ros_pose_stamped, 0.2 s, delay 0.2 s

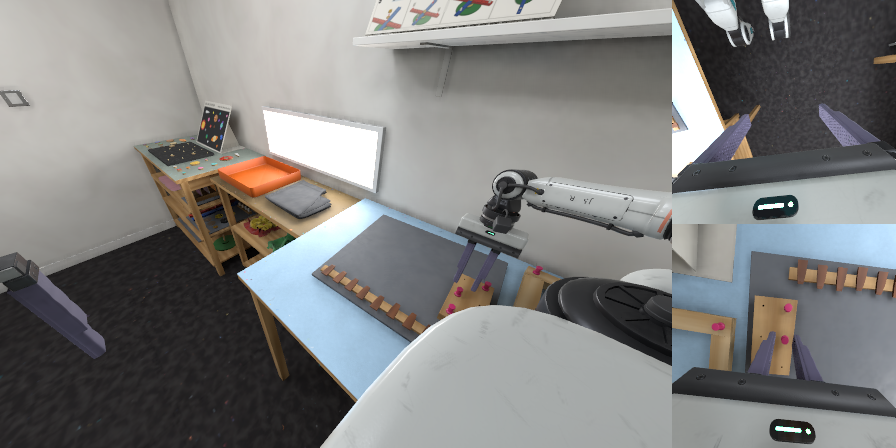R 170 -576 897, -1 19 -98, 100 5 0, 32. L 426 113 1087, 0 0 -100, 0 100 0, 128. Base. Head -45 35. Camera 132 -62 1351, 58 -58 -57, -71 -71 0
right_pose: {position: {x: 0.1703, y: -0.5761, z: 0.8973}, orientation: {x: -0.685, y: -0.722, z: -0.067, w: 0.071}}
right_gripper: {position: 0.0317}
left_pose: {position: {x: 0.4260, y: 0.1131, z: 1.0875}, orientation: {x: 0.000, y: 1.000, z: 0.000, w: 0.001}}
left_gripper: {position: 0.1280}
base: {forward: 0.0000, left: 0.0000, turn_left: 0.000}
head: {pan: -0.784, tilt: 0.611}

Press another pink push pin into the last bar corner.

right_pose: {position: {x: 0.1731, y: -0.5746, z: 0.8952}, orientation: {x: -0.684, y: -0.722, z: -0.069, w: 0.071}}
left_pose: {position: {x: 0.4259, y: 0.1130, z: 1.0875}, orientation: {x: 0.000, y: 1.000, z: 0.000, w: 0.001}}
base: {forward: -0.0001, left: 0.0000, turn_left: 0.000}
head: {pan: -0.783, tilt: 0.611}
